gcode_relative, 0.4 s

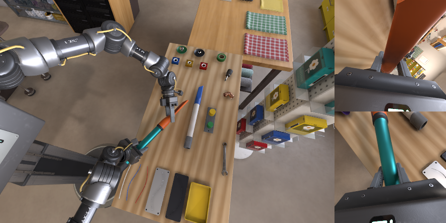R 447 219 939, 33 50 -80, 87 -48 6, 34. L 547 387 951, 29 -79 -53, 53 -33 78, 37. Camera 624 105 1697, -13 39 -91, 97 26 -2

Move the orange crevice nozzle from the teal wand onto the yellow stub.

T1 G91 G1 X0.0 Y0.0 Z0.0 A0.0 B0.0 C0.0 S0.0
T2 G91 G1 X11.4 Y21.1 Z0.6 A-0.1 B-0.1 C0.2 S0.4
